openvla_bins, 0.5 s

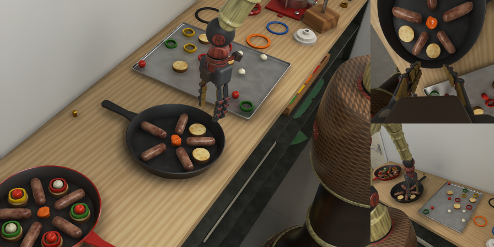R 79 -50 1714, -7 73 68, -63 -56 54, 66. Base. Camera 1226, 7 -73 -68

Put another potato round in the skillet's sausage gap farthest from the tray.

149 63 198 124 170 166 128 128 128 128
